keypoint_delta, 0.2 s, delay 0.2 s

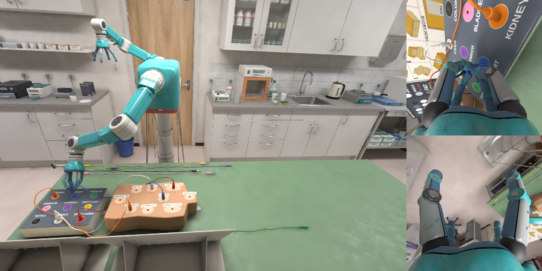R -683 177 1420, 1 100 0, 9 0 -100, 126, tips 0 -73 123, 72 0 123, 0 72 123, -72 0 123. L -596 669 678, 6 76 -65, -86 37 35, 1, tips 0 0 120, 12 0 122, 0 -15 122, -6 0 122. Base. Camera 1625, 2 47 88, 100 -5 0

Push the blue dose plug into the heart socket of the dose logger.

R500500500t500500500m500500500 L502510501502500501495504504t500480483i469500474m500533474r533500469 B500500500
